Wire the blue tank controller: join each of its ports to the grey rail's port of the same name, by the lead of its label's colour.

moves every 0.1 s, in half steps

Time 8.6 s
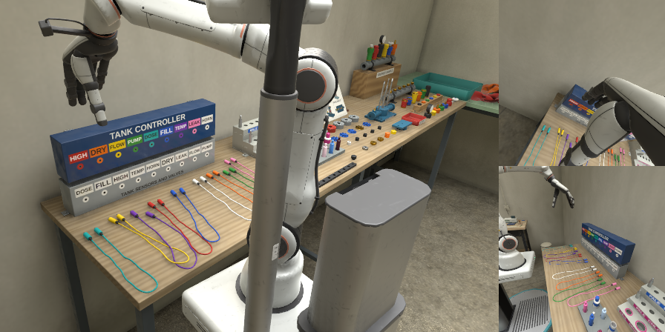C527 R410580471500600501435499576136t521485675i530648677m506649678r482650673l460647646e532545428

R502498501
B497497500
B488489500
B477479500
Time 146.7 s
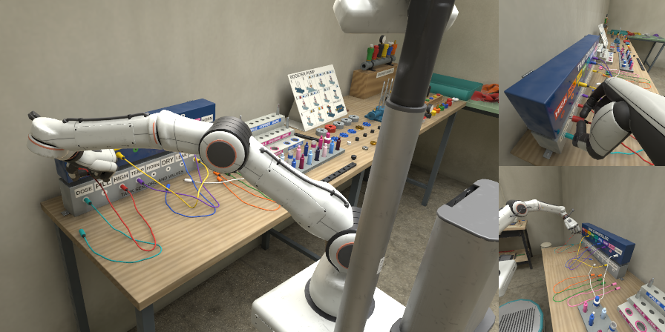C527 R389645504463586536568500573000t524552654i526580657m509564589r486561579l469559572e495584436

R495498509t502509496i502491495m500500501r500500501
R489498517t502511495i502489494
R487498518t502512495
R488498515r500500499
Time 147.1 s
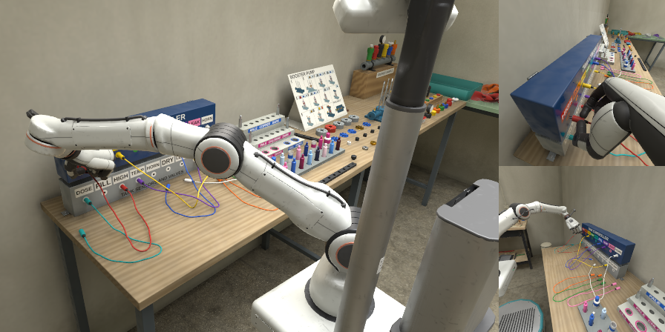C527 R386645507463586535569500573000t525553654i526580657m509564590r486561580l469559572e492589438

R488494510m500500499
R486492510t502512494i503488493
R483494511t503514493i503485492
R482498513t503516492i503482490
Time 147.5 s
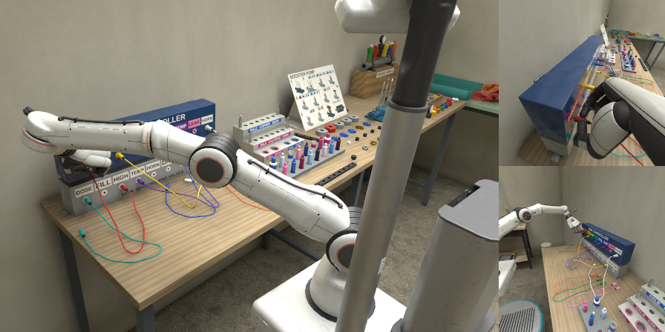C527 R383644509463586536569500572000t523553654i526581657m509564589r486561579l469559572e489595439

Rt504519491i503479488
R494498504t505521489i505477487
Rt506523487i505475484
hold
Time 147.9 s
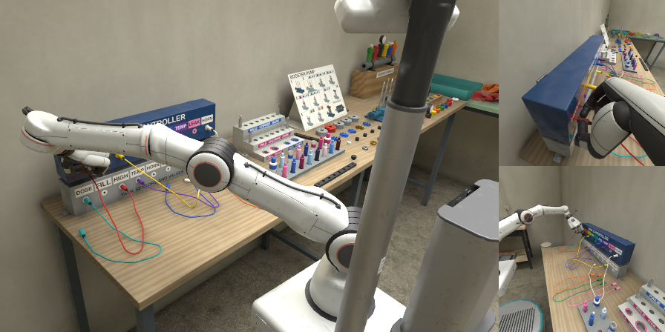C527 R382644510463586536569500572000t521555654i526582658m509564589r486561579l469559572e487598440

hold
R500496500t506518491i504479488
R501496498t502507497i501492496
Rt500499500i500501500
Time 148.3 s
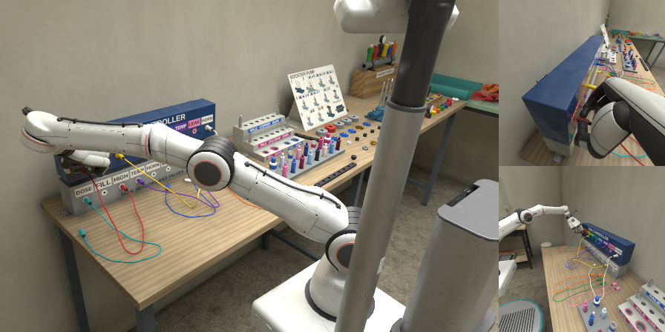C527 R382644510463586536569500573000t522554654i525582658m509564589r486561579l469559572e488597440

R503498499
R511500493t500498500i500502500
R520504486t500497500i500502500
R526506482t500497500i500503500
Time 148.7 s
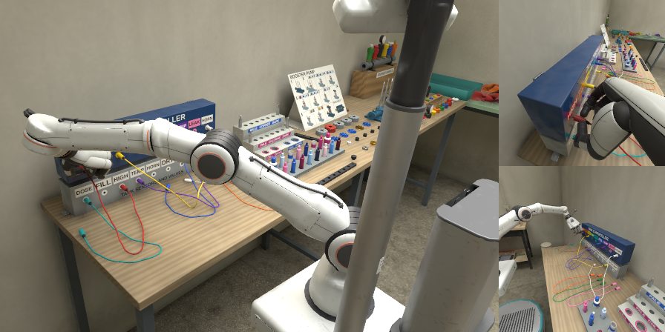C527 R384645508463586536568500573001t522552654i525585658m509564589r486561579l469559572e490593439

R525506484t500497500
R517502489i500501500
Rt501499500i500499499m500499506r500500504l501498505
Rt502499500m500499508r500498505l500498505
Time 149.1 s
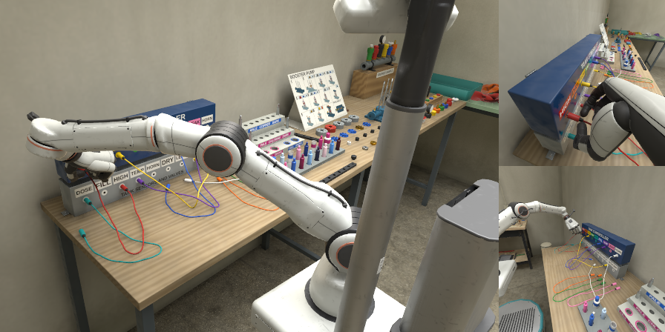C527 R387646506462586536568500573004t522549654i526586657m509563592r486560582l469558575e493587437

Rm500499508r500497510l501498508
Rt502502501i500497500m499499511r500497511l501498509
Rt501504501i500495500
Ri501495500
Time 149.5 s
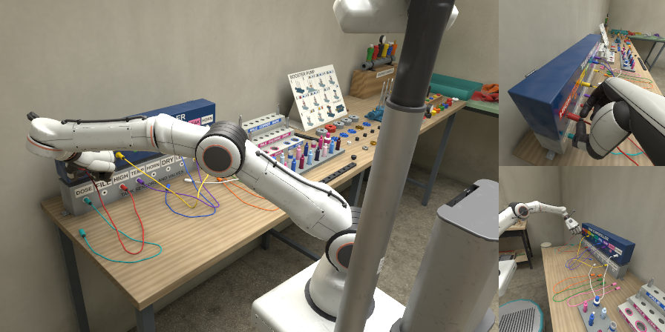C527 R387646506463586536568500573000t524552655i526582657m509561604r486557594l470555584e493587437

Rt500504500i500494500
Rt500504500i500494500
Rt500499499i500499499
Rt501508496i502491495m500500499r500500498l500500498
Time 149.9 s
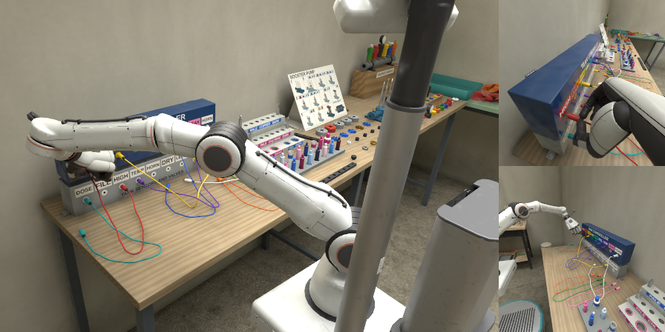C527 R387646506463586536568500573000t524553655i526579657m509561604r486557594l470555585e493587437

Rt502516491i503483490m500500496r500500496l501500496
Rt503522488i504478487m500500495r500500496l501501496
Rt504522488m500500495r500500496l501501496
Ri505479486m500500496r500500496l501501496
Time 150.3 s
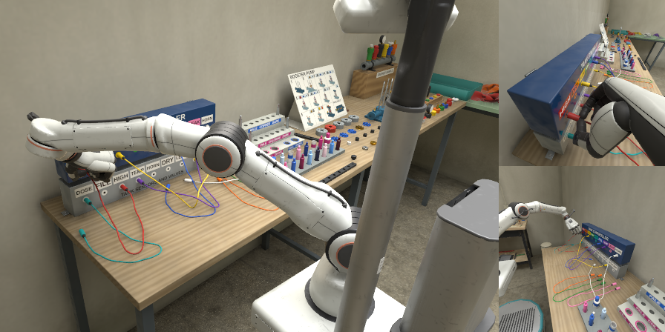C527 R387646506463586535569500573000t525555655i527577657m509561599r486557588l470556579e493587437

Rt503524486i504477485m500500496r500500496
R502494501t504525486i505476485m500500496r500501496l500501497
R499494502m500500496r500501496l500501497
R494492504i505476484m500500496r499501496l500501497
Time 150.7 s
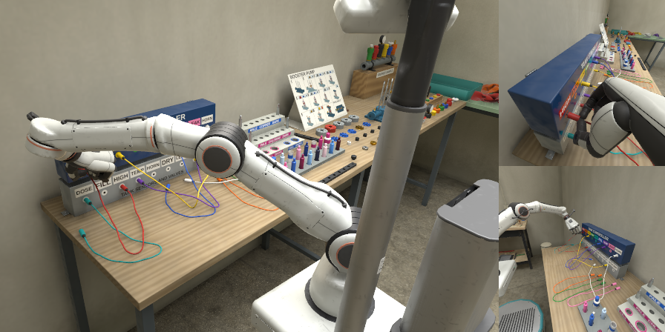C527 R387646506463586535569500573000t524555655i526577657m509562593r486558583l470558575e492588437

R491492507t504525485m500501496r499501497l500501497
R488492508
R487492512m500502498r500502498l500501498
R487490512
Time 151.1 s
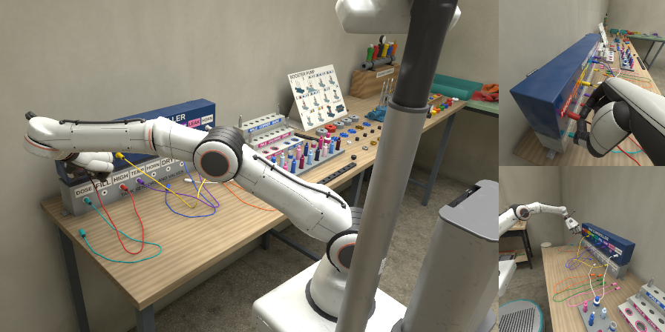C527 R386646506463586536569500572000t524556655i526578657m509563590r486559580l469559572e491590438

R489492513
Ri506475483r499502499
hold
hold
hold
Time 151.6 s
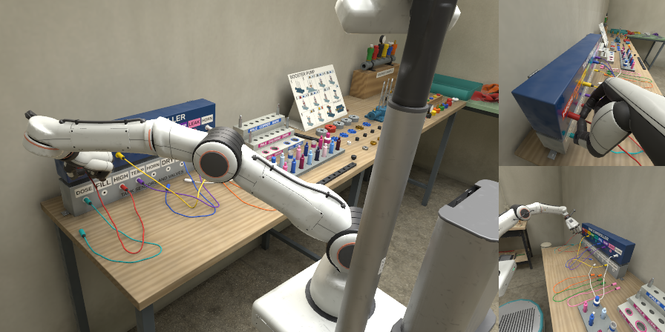C527 R385645506463586535569500572000t524556654i526578657m509564589r485561579l469559572e491591438

R496494505t504520488i505478486m500501499r500501499
R502494501t503516491i504481489m500501498l500501499
R503494499t502512494i503486493r500501498
R506494496t501508496i502490495
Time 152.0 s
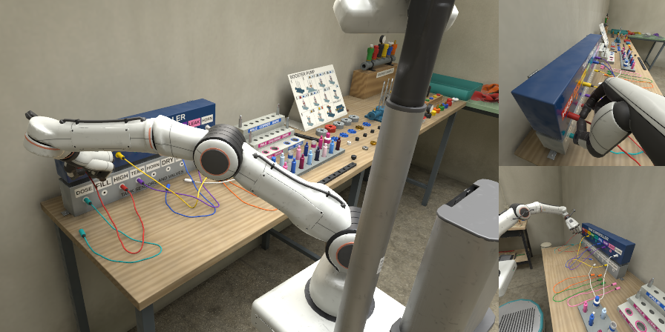C527 R386645506463586536569500573000t525556655i526578658m509565587r486562578l468560571e491589438

R506494496t501506497i502492496r500501500
R506496496t500505497i501493496m500500501r500500501l501499501
Rt500504498i501493497
R504496495i501494497m500499503r500499502l501499502
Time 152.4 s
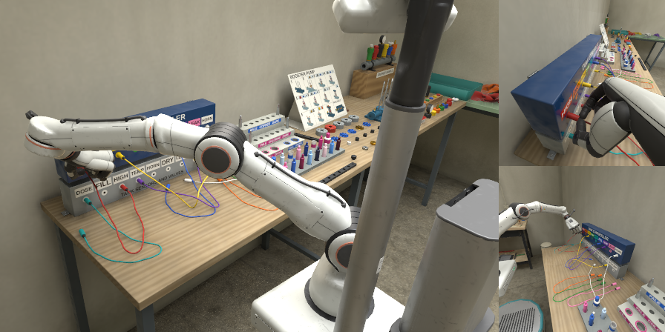C527 R386645506463586536568500573000t525555655i526578658m509565588r486561579l469559572e492588438

Rt500504498i501495497m500498504r500499503l501499503
Rt500503498m500498504r500498503l501499503
Rt499503498m500499504r500499502
Rt499501499i500498498r500498503l501499502
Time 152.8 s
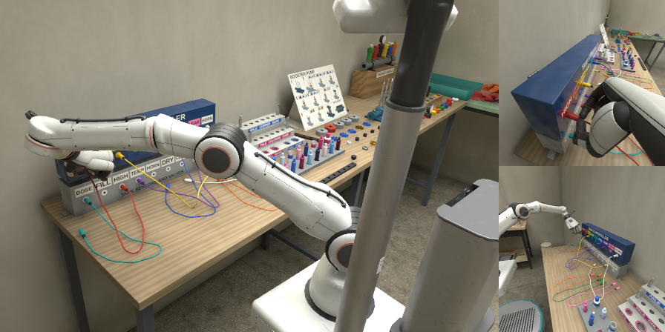C527 R386645506463586535568500573000t525555655i526579658m509562594r486560583l469558575e492588437

Rt499496499i499503498m500497506r500497505l500499502
Rt499493500i499507499m500499510r500498510l501498508
Ri499507499
Rt500496500m500502505l500500504
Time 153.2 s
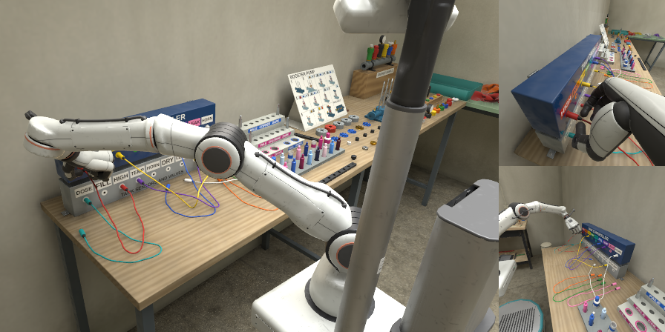C527 R386645505463586536568500573004t524548655i525586657m509561603r486557593l470556583e492588437

Ri500501500m500501503r500500502l500500503
hold
Ri500499500
hold
R505496498
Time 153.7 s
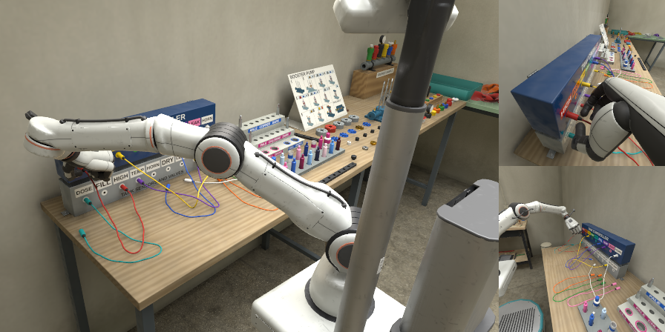C527 R386645506463586536568500573006t524547655i525586657m509562605r486557594l470556585e492588437

R511486493
R518476486
R531470473
R543474465
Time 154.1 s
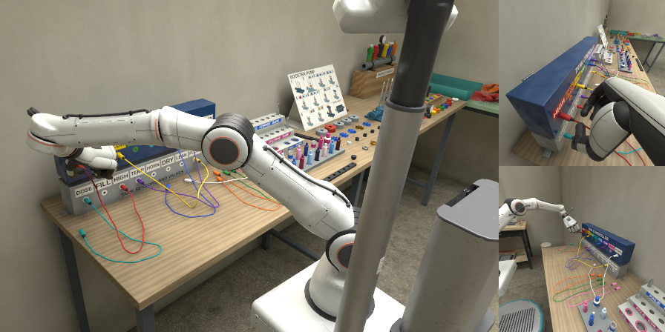C527 R391641501462585536568500573005t524547655i525586657m509562605r486557594l470556585e496582435

R560484465500506500500
R575500471500512500500
R585522491498514499500
R588540516498514499500
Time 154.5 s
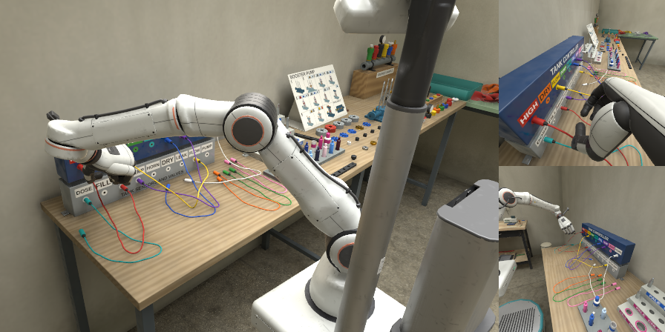C527 R407643498464585538574500568005t524547655i525586657m509562605r486557594l470556585e507569432

R587550531499514497500
R584550534499514497500
R583550535499514497500
R583550535501514498500
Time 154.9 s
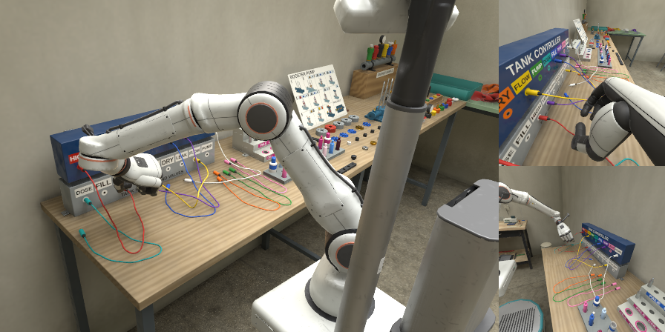C527 R425655505468585541580500560005t524547655i525586657m509562605r486557594l470556585e514564435

R583550535501514498500
R582550533498514499500
R578550532498514499500
R570550529501512498500
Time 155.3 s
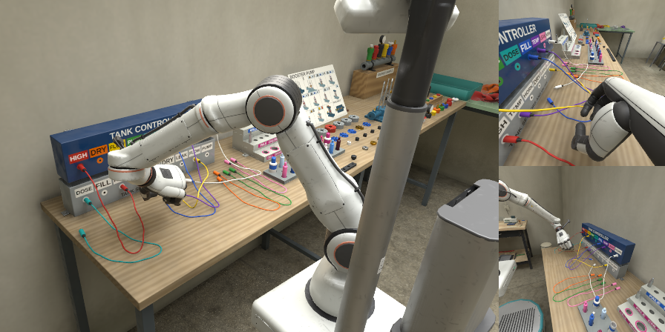C527 R442666513472585544585501552005t524547655i525586657m509562605r486557594l470556585e518561438

R555550523501510498500
R540548517501508498500
R526542510
R512532502498502499500
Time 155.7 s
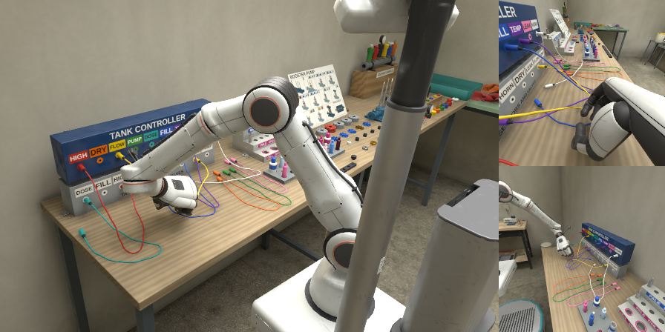C527 R449677516475585545587500549005t524547655i525586657m509562605r486557594l470556585e517563441

R506518500
hold
hold
hold
R495506513
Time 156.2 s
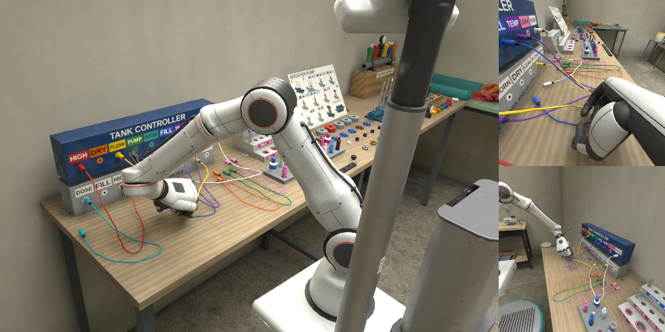C527 R449678516475586545587500548005t524547655i525586657m509562605r486557594l470556585e516563441

R490516526
R491526524
R494526517
R499524508502500501500
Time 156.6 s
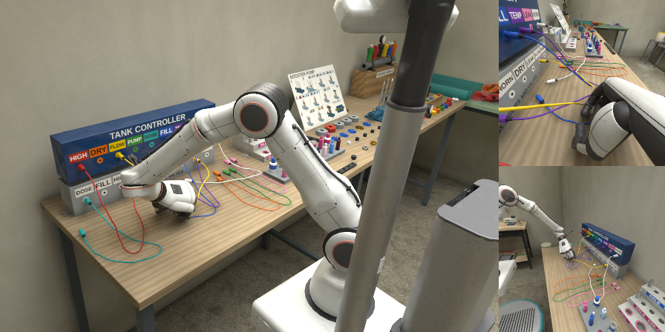C527 R447683521475586545588500548005t524547655i525586657m509562605r486557594l470556585e512567444

R501518503
hold
hold
Rt499502500i500497500
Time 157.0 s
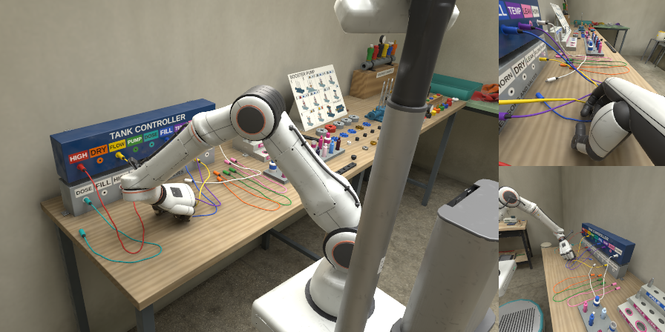C527 R446685521475586545588500548005t525548654i525586657m509562605r486557594l470556585e510569445

Rt500504500i501495500
hold
R504502501t500503500i501495500
Rt499503500i500495500
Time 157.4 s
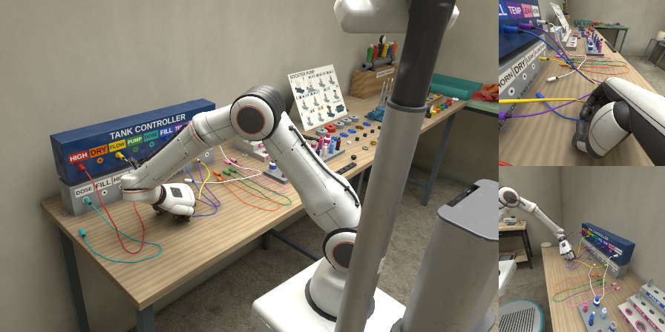C527 R446686521475586545588500548000t525551654i526580657m509562605r486557594l470556585e510569445

Ri500495500
Rt499503501i500495500
R504502500t499503501i500495500
Rt499503501i500495500
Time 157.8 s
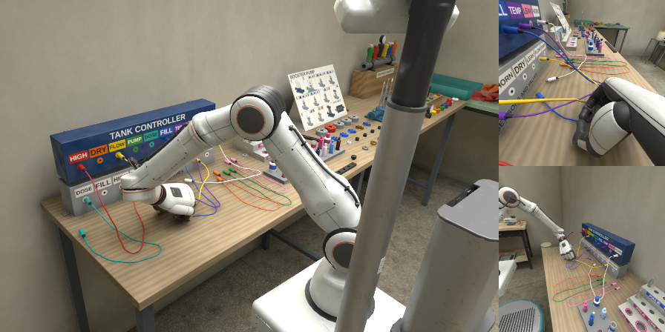C527 R446685521475586545588500548000t525555655i526574657m509562605r486557594l470556585e510569445

Rt499504500i501495499
Rt499504500
Rt499505500
Rt499501499
